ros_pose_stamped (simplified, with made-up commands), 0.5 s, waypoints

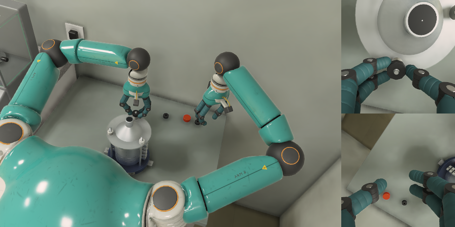R 456 -246 263, 0 0 -100, -73 69 0, 31, tips 0 -25 145, 12 23 146, -12 24 147. L 413 12 203, -4 0 -100, -35 94 1, 19, tips 0 18 146, 12 -18 146, -12 -18 147. Base. Camera -238 -270 999, 65 15 -74, 35 -93 12
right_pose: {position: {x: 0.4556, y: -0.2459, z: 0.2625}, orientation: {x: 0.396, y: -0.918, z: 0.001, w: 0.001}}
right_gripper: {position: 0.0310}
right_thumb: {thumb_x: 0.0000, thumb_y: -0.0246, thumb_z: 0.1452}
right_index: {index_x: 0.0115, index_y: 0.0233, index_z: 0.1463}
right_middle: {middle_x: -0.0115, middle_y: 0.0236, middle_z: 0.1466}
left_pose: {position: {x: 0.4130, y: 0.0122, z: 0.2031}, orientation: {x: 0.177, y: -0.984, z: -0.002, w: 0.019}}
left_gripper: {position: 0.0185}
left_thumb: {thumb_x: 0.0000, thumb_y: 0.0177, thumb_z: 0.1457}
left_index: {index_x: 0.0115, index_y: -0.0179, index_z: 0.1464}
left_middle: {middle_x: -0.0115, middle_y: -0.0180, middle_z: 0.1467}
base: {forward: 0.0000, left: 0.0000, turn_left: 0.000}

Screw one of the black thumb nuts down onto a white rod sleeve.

right_pose: {position: {x: 0.4555, y: -0.2458, z: 0.2626}, orientation: {x: 0.392, y: -0.920, z: 0.002, w: 0.001}}
right_gripper: {position: 0.0309}
right_thumb: {thumb_x: 0.0000, thumb_y: -0.0254, thumb_z: 0.1452}
right_index: {index_x: 0.0115, index_y: 0.0234, index_z: 0.1462}
right_middle: {middle_x: -0.0115, middle_y: 0.0241, middle_z: 0.1465}
left_pose: {position: {x: 0.4121, y: 0.0113, z: 0.2167}, orientation: {x: 0.501, y: -0.865, z: -0.010, w: 0.018}}
left_gripper: {position: 0.0331}
left_thumb: {thumb_x: 0.0000, thumb_y: 0.0254, thumb_z: 0.1457}
left_index: {index_x: 0.0115, index_y: -0.0255, index_z: 0.1466}
left_middle: {middle_x: -0.0115, middle_y: -0.0238, middle_z: 0.1468}
base: {forward: -0.0005, left: 0.0000, turn_left: 0.000}
